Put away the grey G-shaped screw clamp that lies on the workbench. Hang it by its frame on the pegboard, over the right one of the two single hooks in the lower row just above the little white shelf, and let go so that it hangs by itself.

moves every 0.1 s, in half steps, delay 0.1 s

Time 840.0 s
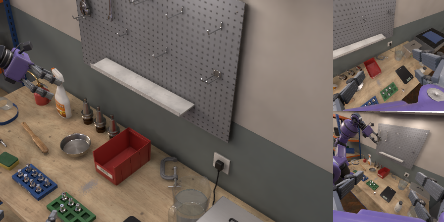C539 R418729431518525595598501481128e402789336 L404730576574564519538482409128e307754585

hold
R503506500 L503504500
R508516500500500503500e500510492 L508516500500500503500e491500486
R511528500e503518486 L513530501e486504475
R511540500500500503500e510530484 L510540499500500503500e487520470
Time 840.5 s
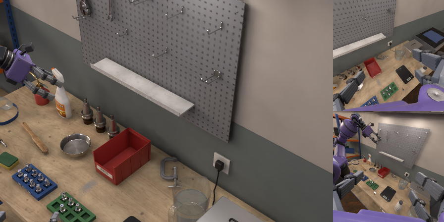C539 R419732432518526595598502481128e402790335 L406733576573566519539483409128e306753583

R503542500e510536487 L503540500e483532466
R499552501e510546487 L499550501e483540466
R496548501e510546490 L494548500e491550477
R496542499e510540493 L496542499e507556493
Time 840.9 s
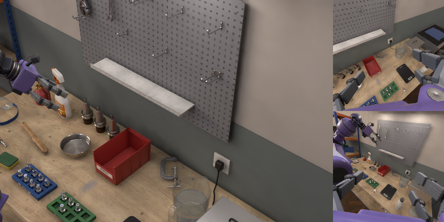C539 R421743432518526595598503481128e404799332 L407744576573566519539483409128e303760577

R499538499e511536494 L497538500e518558504
R499536501e510532496 L499536501e524556507
R496536501e508534494 L499536501e524556507
R496538499e507536496 L497538500e523558508
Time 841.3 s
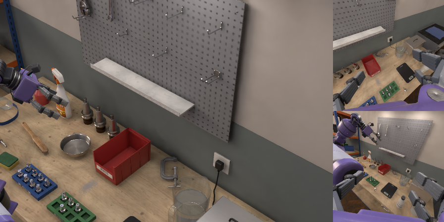C539 R420752432518526595598503481128e406807330 L407752576573566519539483409128e305773576

R496536499e507536496 L496536499e523556508
R497540500e506538497 L497540500500500500500e520558508
R499540501e506540497 L499542501e517556508
R499536501e503536497 L497536500500500500500e514548506
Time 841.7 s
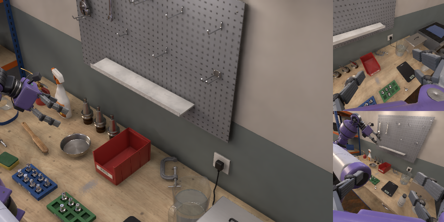C539 R420760431518526595598503481128e407816329 L406761576573565519538483409128e310786578

R497534500e503534497 L497536500e513546504
R496536499e503536497 L497536500e513546504
R497538500500500497500e503538497 L497538500500500500500e513546504
R499538501e501536499 L499536499e511546506
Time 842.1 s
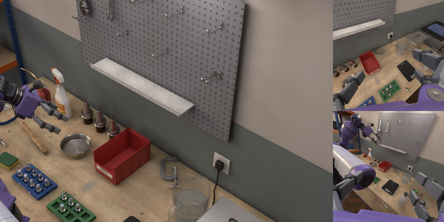C539 R419768431518525595598502481128e408823329 L405769576574565519538482409128e313796579

R499536499e501536499 L499536499e510544504
R499536499e501536499 L497538500500500500500e510544504
R497534500e500534497 L497534500e509542503
R497526500e497524497 L499526501e511534503
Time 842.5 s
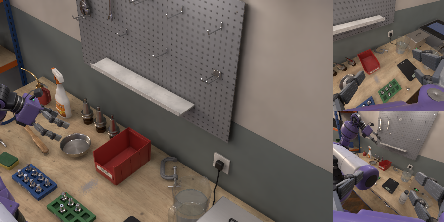C539 R418776431518525595598501481128e408831328 L405777576574565519538482409128e315807580

R497514500e497514497 L499514501500500500500e509524503
Re499504499
hold
hold
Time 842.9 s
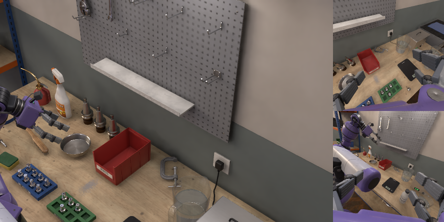C539 R418779431518525595598501481128e407835328 L404780576574564519538482409128e317812580

hold
L500502500
L504506501500498500460
L513516507497496500460e518512515
L528530514494492503460e540520531
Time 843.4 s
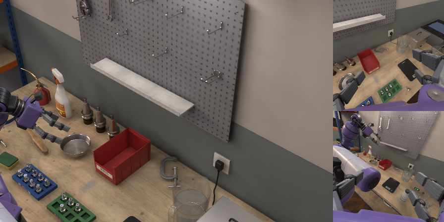C539 R418779431518525595598501481128e407835328 L405781576574564519539482410128e317812580

L548546522493488507500e545518531
L561560529492484509460e533508518
L568566533489480509460
L571570536489478509460
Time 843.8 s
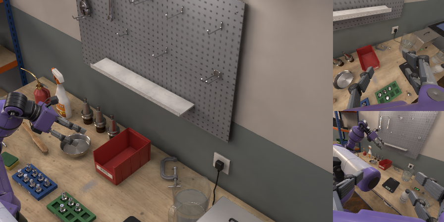C539 R418779432518525595598501481128e407835328 L416791582569569522549478415088e325815586

L572572538492478509460
L574572536492478509460
L574572536492478506500e535484510
R500500500 L574572539492478506500e541486512
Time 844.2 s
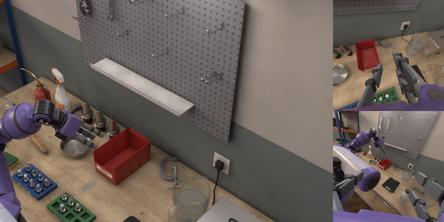C539 R418779432518525595598501481128e407835328 L432807589560575527564476427034e329812587

L574572539493478507500e547482512
L572574538494476506500e552482512
L574572536494476506500e558482512
L575572538494476506500
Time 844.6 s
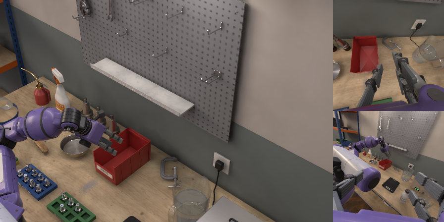C539 R418779432518525595598501481128e407834328 L449823598551580532576476440034e339808590

L574572539496476504500
L574572539496476504500
L572572538497476503500
L574574536497476503500
